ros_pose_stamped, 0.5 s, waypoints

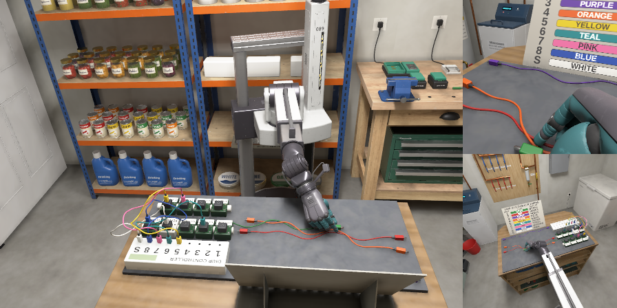R 770 21 27, 12 57 -82, 98 -20 0, 7, tips 15 29 122, 15 66 123, 6 36 87, -8 31 78, -19 32 71. Base. Camera 1678 -334 925, -84 4 -54, 9 99 -7
pose: {position: {x: 0.7703, y: 0.0212, z: 0.0271}, orientation: {x: -0.738, y: -0.602, z: -0.235, w: 0.192}}
gripper: {position: 0.0067}
thumb: {thumb_x: 0.0151, thumb_y: 0.0293, thumb_z: 0.1222}
index: {index_x: 0.0152, index_y: 0.0662, index_z: 0.1227}
middle: {middle_x: 0.0061, middle_y: 0.0358, middle_z: 0.0868}
ring: {ring_x: -0.0085, ring_y: 0.0312, ring_z: 0.0783}
little: {little_x: -0.0185, little_y: 0.0324, little_z: 0.0705}
base: {forward: 0.0000, left: 0.0000, turn_left: 0.000}

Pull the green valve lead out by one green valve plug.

pose: {position: {x: 0.7704, y: 0.0215, z: 0.0264}, orientation: {x: -0.738, y: -0.602, z: -0.235, w: 0.191}}
gripper: {position: 0.0000}
thumb: {thumb_x: 0.0148, thumb_y: 0.0381, thumb_z: 0.1221}
index: {index_x: 0.0152, index_y: 0.0644, index_z: 0.1224}
middle: {middle_x: 0.0060, middle_y: 0.0359, middle_z: 0.0869}
ring: {ring_x: -0.0085, ring_y: 0.0311, ring_z: 0.0780}
little: {little_x: -0.0183, little_y: 0.0326, little_z: 0.0711}
base: {forward: 0.0000, left: 0.0001, turn_left: 0.000}
